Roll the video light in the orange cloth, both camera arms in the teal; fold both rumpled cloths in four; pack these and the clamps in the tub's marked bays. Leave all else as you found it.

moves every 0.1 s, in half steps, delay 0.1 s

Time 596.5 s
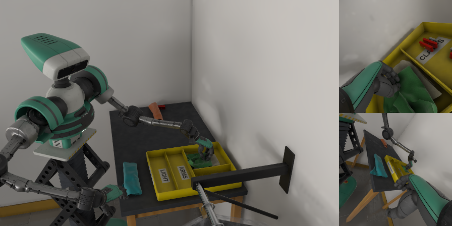C528 R436735492512596523543474586068t515505625i521588625m504589626r487589622l473589609e344671466 L541763603500600500400500496003t515461624i521443625m504443625r488446622l472444609e442718645

L518500501t500501500
L518500501
L516500501t500501500
L516500501
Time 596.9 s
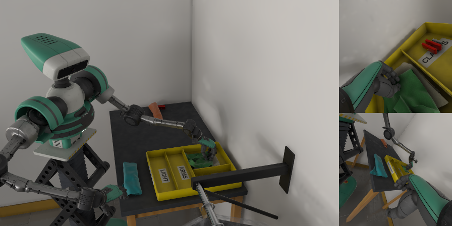C528 R436735492512597523543474586068t515505625i521588625m504589626r487589622l473589609e344671466 L545763604500600500400500496004t515462624i521442625m504443625r488448621l472446609e444715643

L516500501t500504501i500497501m500497501r500491500l500492500
L518498501
L511500502i500498500l500495500
Ll500497500
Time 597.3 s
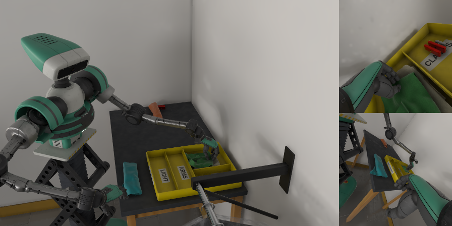C528 R436735492512597523543474586068t515505625i521588625m504589626r487589622l473589609e344671466 L548763604500600500400500496010t515466624i521440626m504441625r488440621l472439609e447712641

Lm500499500
hold
L500502500499500496500
L498508501500500490500
L498508501
